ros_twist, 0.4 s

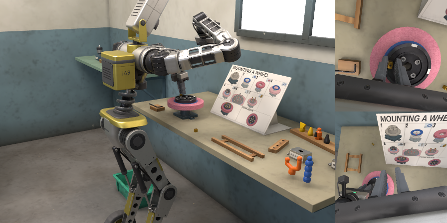R 405 -126 346, 48 13 -87, 26 -97 0, 20. L 324 25 128, 22 -1 -98, -2 -100 0, 18. Base. Camera -749 -1562 619, 50 81 -30, 85 -52 0

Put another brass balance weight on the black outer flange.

right_twist: {linear: {x: 0.000, y: 0.000, z: 0.000}, angular: {x: 0.00, y: 0.00, z: 0.00}}
right_gripper: {position: 0.020}
left_twist: {linear: {x: 0.175, y: 0.025, z: -0.018}, angular: {x: -0.07, y: -0.17, z: -0.44}}
left_gripper: {position: 0.018}
cmd_vel: {linear: {x: 0.000, y: 0.000}, angular: {z: 0.000}}
